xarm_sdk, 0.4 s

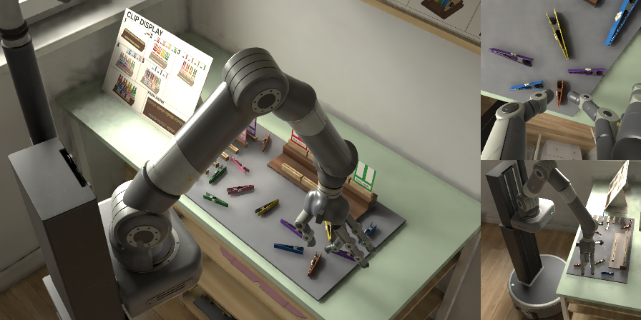R 494 -95 68, -11 -8 -99, 54 -84 1, 24, tips 0 -25 175, 30 125 157, 0 23 178, -30 124 157. Base. Camera -231 -852 1361, 38 61 -69, 84 -54 0
arm.set_servo_cartesian([494.2, -95.1, 67.8, 179.5, 7.8, 32.3])
arm.set_gripper_position(136)
arm.move_thumb(0.0, -24.8, 175.3)
arm.move_index(30.3, 124.8, 156.8)
arm.move_middle(0.0, 22.8, 177.5)
arm.move_ring(-30.3, 124.4, 157.1)
base.move(0.0, 0.0, 0.0)

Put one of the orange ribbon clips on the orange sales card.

arm.set_servo_cartesian([494.5, -95.3, 64.9, 179.0, 8.1, 32.3])
arm.set_gripper_position(139)
arm.move_thumb(0.0, -25.1, 175.4)
arm.move_index(30.3, 125.3, 156.9)
arm.move_middle(0.0, 23.4, 177.5)
arm.move_ring(-30.3, 124.1, 157.8)
base.move(0.1, 0.0, 0.0)
